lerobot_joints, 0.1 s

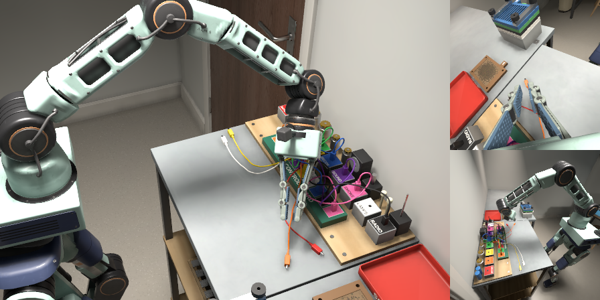R joints -6 53 -14 79 -29 70 -44, 538 -196 106, -30 -60 -74, -83 54 -10, 17. Torso joints 398. Base. Camera 159 -909 1009, 22 71 -67, 95 -30 0
{"j1.pos": -5.8, "j2.pos": 53.0, "j3.pos": -13.7, "j4.pos": 78.6, "j5.pos": -29.3, "j6.pos": 69.7, "j7.pos": -43.6, "grip.pos": 12, "t1.pos": 398.3, "forward.pos": 0.0, "left.pos": 0.0, "turn_left.pos": 0.0}

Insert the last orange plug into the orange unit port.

{"j1.pos": -8.0, "j2.pos": 59.9, "j3.pos": -14.6, "j4.pos": 75.0, "j5.pos": -32.8, "j6.pos": 72.5, "j7.pos": -44.7, "grip.pos": 12, "t1.pos": 398.3, "forward.pos": 0.0, "left.pos": 0.0, "turn_left.pos": 0.0}
